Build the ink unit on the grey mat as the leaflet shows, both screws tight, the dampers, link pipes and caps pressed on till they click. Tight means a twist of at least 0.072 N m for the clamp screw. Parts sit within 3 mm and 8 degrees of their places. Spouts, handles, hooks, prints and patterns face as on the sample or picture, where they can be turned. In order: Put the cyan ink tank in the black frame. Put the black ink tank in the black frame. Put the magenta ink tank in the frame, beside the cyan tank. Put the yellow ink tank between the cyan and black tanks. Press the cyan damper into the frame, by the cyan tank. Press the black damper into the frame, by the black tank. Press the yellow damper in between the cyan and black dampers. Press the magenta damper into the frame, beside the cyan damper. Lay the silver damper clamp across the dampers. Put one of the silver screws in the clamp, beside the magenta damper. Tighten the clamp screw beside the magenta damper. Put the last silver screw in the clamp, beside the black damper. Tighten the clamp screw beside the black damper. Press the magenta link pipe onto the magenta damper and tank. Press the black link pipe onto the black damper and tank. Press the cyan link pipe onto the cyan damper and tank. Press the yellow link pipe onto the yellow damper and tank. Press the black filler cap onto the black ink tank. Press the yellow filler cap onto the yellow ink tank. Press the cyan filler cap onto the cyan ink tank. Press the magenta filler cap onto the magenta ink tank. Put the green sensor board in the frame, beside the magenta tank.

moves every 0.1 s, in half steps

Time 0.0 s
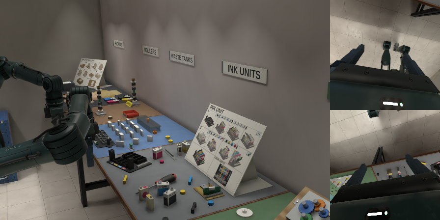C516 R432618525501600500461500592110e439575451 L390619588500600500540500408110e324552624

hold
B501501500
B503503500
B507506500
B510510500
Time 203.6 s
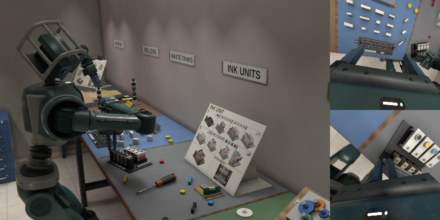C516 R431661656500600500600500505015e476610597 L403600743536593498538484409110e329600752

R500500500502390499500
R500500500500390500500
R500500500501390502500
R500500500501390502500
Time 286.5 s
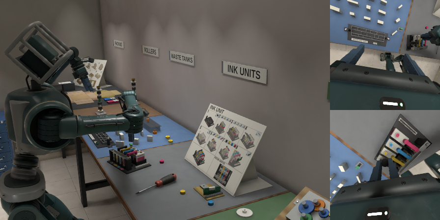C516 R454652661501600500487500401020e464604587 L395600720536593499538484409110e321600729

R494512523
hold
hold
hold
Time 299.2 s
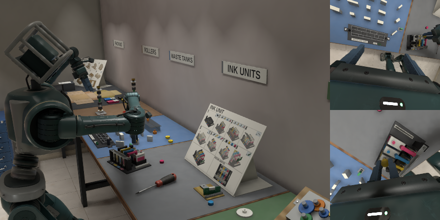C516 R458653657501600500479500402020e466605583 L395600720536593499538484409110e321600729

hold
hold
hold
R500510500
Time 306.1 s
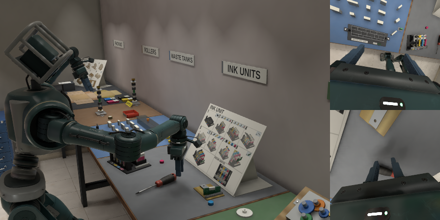C516 R512662582500600500474500403034e467606522 L395600720536593498538483409110e321600729

R566508408500502500500
R568508409
R566508410498502500500
R564508410498502498500
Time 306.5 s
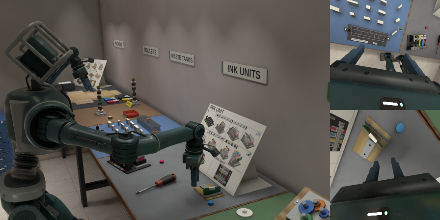C516 R526664562500600500473500404034e465606518 L395600720536593498538484409110e321600729

R561508416
R549506433
R535504455
R518502478
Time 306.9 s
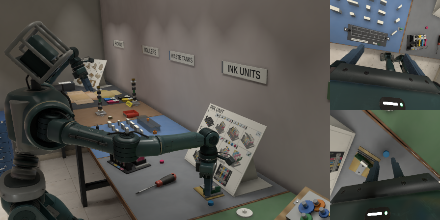C516 R537665547500600500472500404034e466606521 L395600720536593498538484409110e321600729

hold
R500500500500502500500
hold
hold
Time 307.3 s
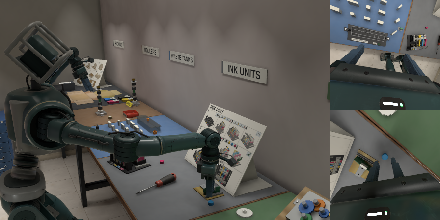C516 R537665546500600500471500404034e466606521 L395600720536593498538484409110e321600729

hold
hold
R502500502
hold
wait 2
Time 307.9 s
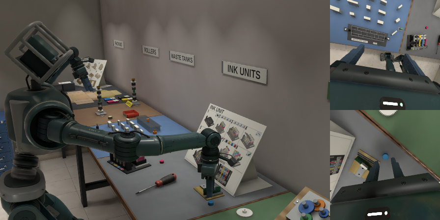C516 R537665547500600500471500404034e467606522 L395600720536593498538484409110e321600729

R500512500
R500526500
R498538500
R498542498
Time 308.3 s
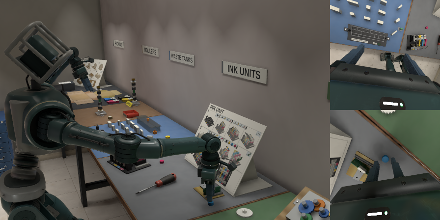C516 R537671547500600500471500404034e467608522 L395600720536593498538484409110e321600729

R500536498
R500526500
R500512502
R500504500
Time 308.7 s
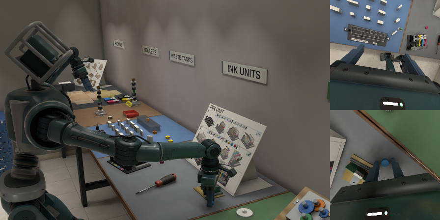C516 R537676547500600500471500404034e466610523 L395600720536593498538484409110e321600729

hold
R500500500500500500475
hold
hold
hold
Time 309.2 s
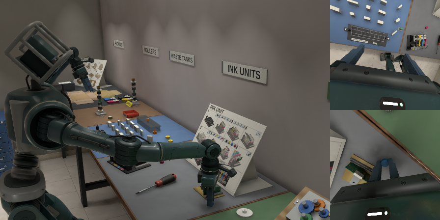C516 R537676547500600500471500404020e467610523 L395600720536593498538484409110e321600729

hold
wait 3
R500480500
R500458502
R495432510500498500500
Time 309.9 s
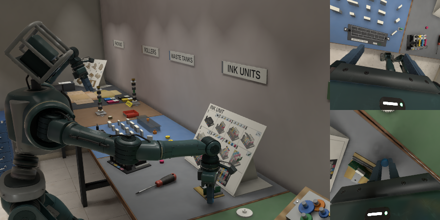C516 R537671547500600500471500404020e466609522 L395600720536593498538484409110e321600729

R486416519
R474414536500498500500
R460426554e496468483
R448450573
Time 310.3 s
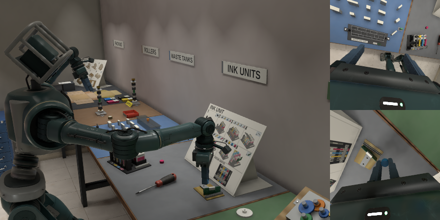C516 R532654554501600500473500404020e466602518 L395600720536593498538484409110e321600729

R441470582500498502500
R437488588
R436496588
R436502590500498500500
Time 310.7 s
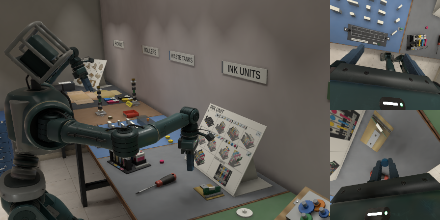C516 R519650572501600500473500404020e466601519 L395600720536593498538484409110e321600729

R436502590
R437500588
R437500588502498502500
R437500588
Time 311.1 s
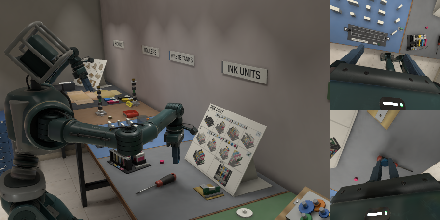C516 R506650591501600500475500403020e469603526 L395600720536593498538484409110e321600729

R437500588
R436500590500498500500e516500560
R436500590e514498562
R437500588e511500566
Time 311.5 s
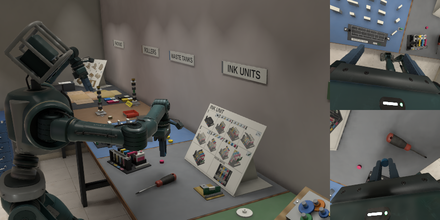C516 R492650610501600500476500403020e472603538 L395600720536593499538484409110e321600729

R437500588500498500500e509502571
R437500588e506500579
R437500588
R438500588502498500500
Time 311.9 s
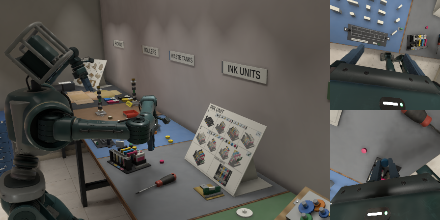C516 R479650629501600499477500403020e473603555 L395600720536593498538484409110e321600729

R438500588
R441504584
R444506579500498500500
R458512560
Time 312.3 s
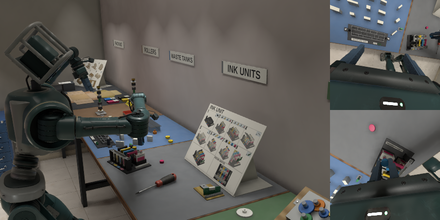C516 R466651647501600500478500402020e470603572 L395600720536593499538484409110e321600729

R472516539
R486512519
R495504506
hold
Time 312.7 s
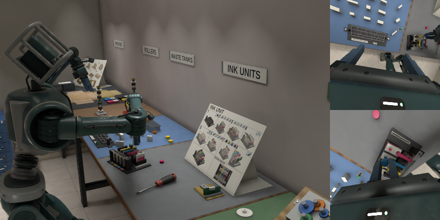C516 R462653652501600500478500402020e468604578 L395600720536593498538484409110e321600729

hold
hold
R500510500
R500518498
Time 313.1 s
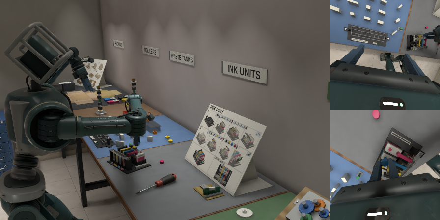C516 R462655652501600500478500402020e468605578 L395600720536593498538484409110e321600729

R502524498
R502522498
R500518500
R500514500
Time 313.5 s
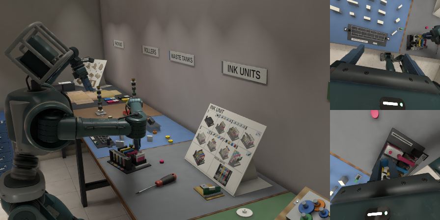C516 R462659652501600500478500402020e468607577 L395600720536593498538484409110e321600729

R500512500
R500510500
R500506500
hold
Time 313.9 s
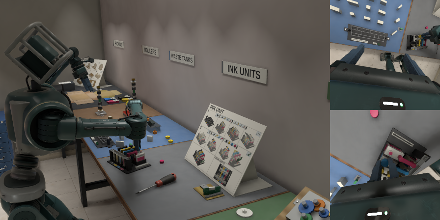C516 R462661652501600500478500402020e468608577 L395600720536593498538484409110e321600729

hold
R500512500
R498522498
R498526498
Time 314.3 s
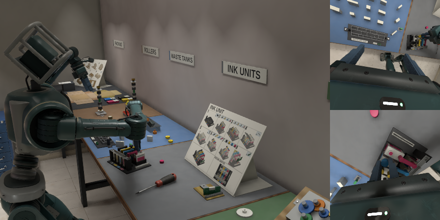C516 R462661652502600501478501402020e468608577 L395599720537593499538484409110e321600729

R498532496
R498534496
hold
hold
R500516498
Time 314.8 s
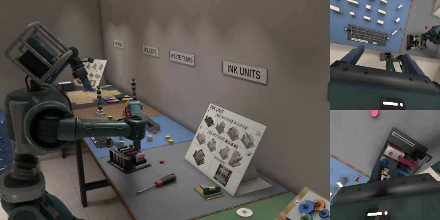C516 R462662652502600501478501402020e468609577 L395600719537593499538484409110e321600729

R500504498
R500500500
hold
hold
hold
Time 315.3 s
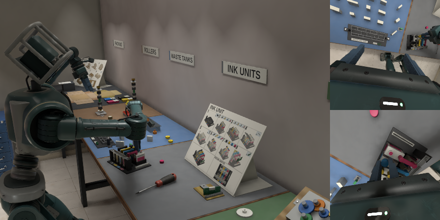C516 R462661652501600500478500402020e468609577 L395600720536593498538484409110e321600729

R500500498500500502510
R500500498500500502507
R502500500500500500500
hold
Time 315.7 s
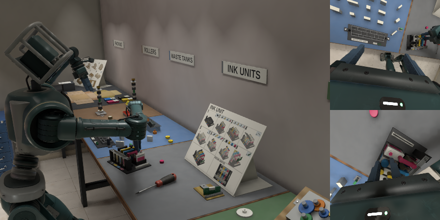C516 R462661652501600500478500402027e468609577 L395599720536593498538484409110e321600729

R500498500
R500484500
R504472498
R529480495500502500500
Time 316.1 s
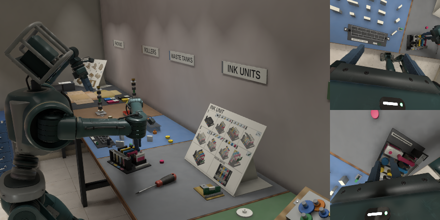C516 R463658652501600500478500402027e468607577 L395599720536593498538484409110e321600729

R558496488500504500500
R578512484500506500500
R586524483500506500500
R584530483500506500500
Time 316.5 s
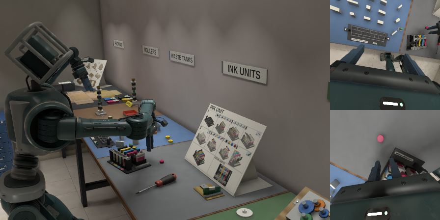C516 R480661648500600500474500403027e469607574 L395600720536593498538484409110e321600729

R574526484500504500507
R558520488500504500500
R541516492
R521508496500502498500
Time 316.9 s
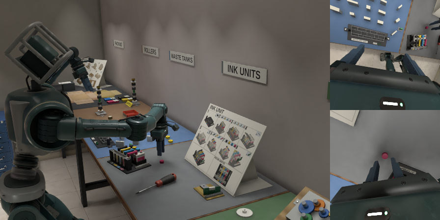C516 R491665646500600500472500404034e469608574 L395600720536593498538484409110e321600729

R506502499
hold
R500500500
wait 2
R500514500
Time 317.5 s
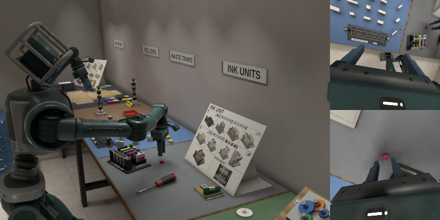C516 R491665646500600500471500404034e469608574 L395600720536593498538484409110e321600729

R500528500
R498538500
R498540502
R498536502
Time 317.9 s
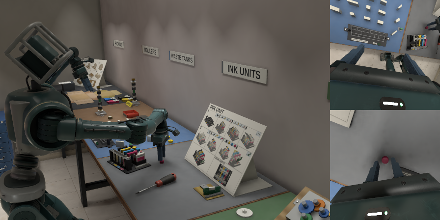C516 R491672646500600500471500404034e468612574 L395600720536593498538484409110e321600729

R500526500
hold
R500504498
hold
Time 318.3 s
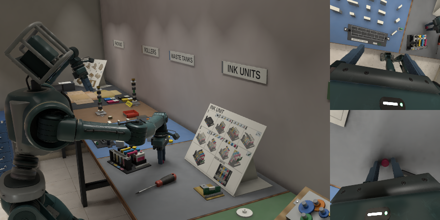C516 R491675646500600500472500404034e468613575 L395600720536593498538484409110e321600729

R500500500500500500475
hold
hold
hold
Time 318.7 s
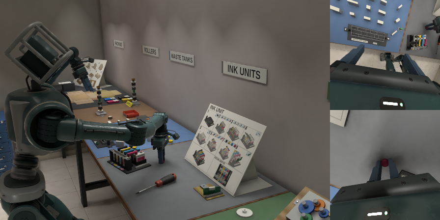C516 R491675646500600500472500404020e468613575 L395600720536593498538484409110e321600729

hold
hold
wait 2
R492482499
R480462500500498500500
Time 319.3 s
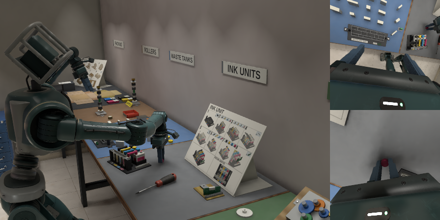C516 R490673646501600500472500404020e468613574 L395600720536593498538484409110e321600729

R456444499500496500500
R432436501500494500500
R420434500500492500500
R420438500500492502500
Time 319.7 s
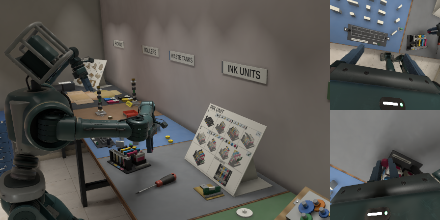C516 R475660646501600501476501403020e470608571 L395600720536593498538484409110e321600729

R434452499
R452464501498498502500
R474482501500498500500
R492494501500498500500
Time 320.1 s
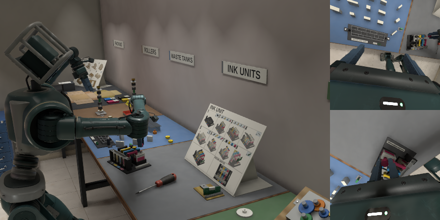C516 R467653646501600500478501402020e470605571 L395600720536593498538483409110e321600729

hold
hold
R500510500
R500520500
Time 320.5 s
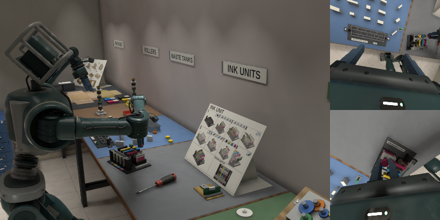C516 R467655646501600500478500402020e470605571 L395600720536593498538484409110e321600729

R500524500
R500522500
R500518500
R500514500
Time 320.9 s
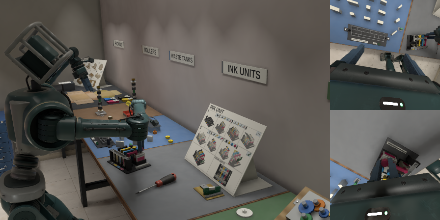C516 R467659646501600500478500402020e470607571 L395600720536593498538484409110e321600729

R500512500
R500510500
R500506500
hold
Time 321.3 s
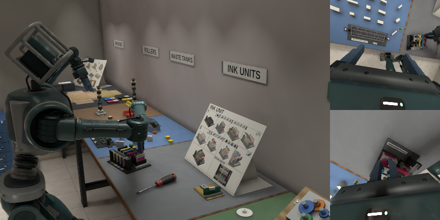C516 R467661646501600500478500402020e470608571 L395600720536593498538484409110e321600729

hold
R500512498
R500522498
R498526498
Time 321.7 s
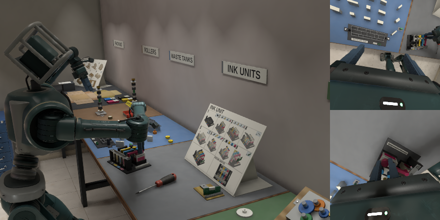C516 R467661646501600501478501402020e470609571 L395599720537593499538484409110e321600729

R500532496
R500534496
hold
hold
R500518498
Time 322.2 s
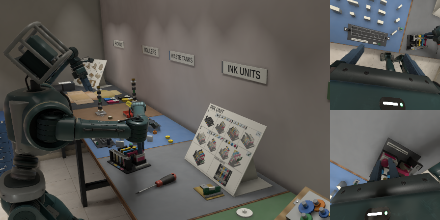C516 R467661646501600501478501402020e470609571 L395600719537593499538484409110e321600729

R500504498
R500500498
hold
hold
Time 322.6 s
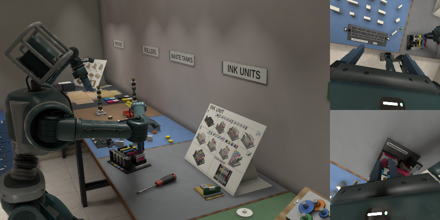C516 R467661646501600500478501402020e470609571 L395600720536593498538484409110e321600729

hold
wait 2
R502500500498500500510
R502500500498500500507
R500500502500500500500
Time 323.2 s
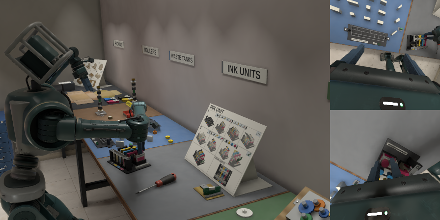C516 R467661646501600500478500402027e470608571 L395599720536593498538484409110e321600729

hold
R500490500
R502472496
R518464480500498500500
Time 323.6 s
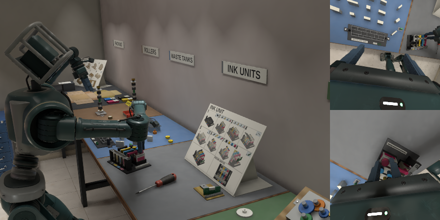C516 R467659646501600500478500402027e470607571 L395600720536593498538484409110e321600729

R543476452500492500500
R564490430500488500500
R571500421500488500500
R573504419500488500495
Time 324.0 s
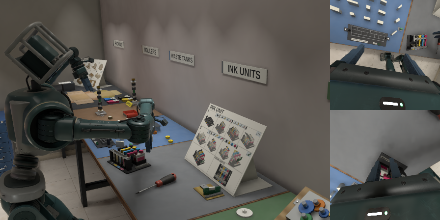C516 R479656633501600500485500401027e473605558 L395600720536593498538484409110e321600729

R575506419500488500500
R575506417500488500500
R575506417500488500500
R575508417500488500500
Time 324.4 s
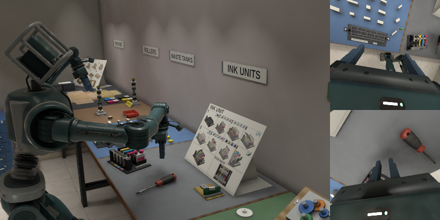C516 R495657615500600500494500400022e472605543 L395600720536593498538483409110e321600729

R577508418500488500500
R575506419500488500500
R575504419500488498500
R575506417500488498500
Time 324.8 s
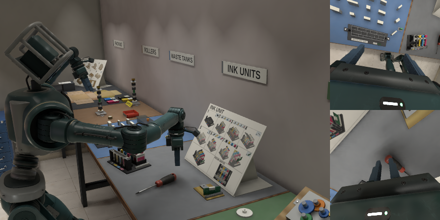C516 R511658598500600501503501400022e471605534 L395600720536593498538483409110e321600729

R575506417498488500500
R575506419498488500500
R575506419500488498500
R575506419500488498500
